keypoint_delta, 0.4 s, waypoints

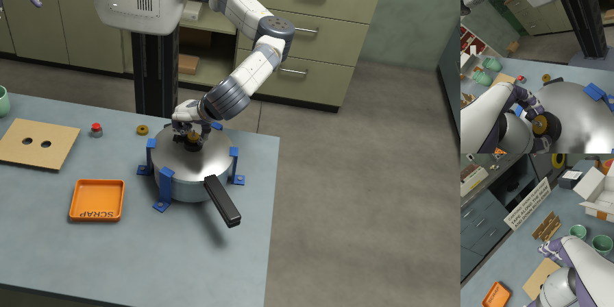R -449 622 1005, 50 58 -65, -87 33 -37, 96, tips 15 -12 123, 21 106 124, 4 106 125, -13 107 122, -28 104 102. L -14 824 844, -1 100 0, 75 1 -67, 34, tips 15 -22 124, 24 -71 125, 6 -71 126, -9 -40 65, -21 -39 60. Camera 1777, 7 72 69, 100 -9 0

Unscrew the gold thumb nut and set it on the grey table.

R500500500 L500499500490500508509500491t500498500i500509500m500508500r500501500l500500500
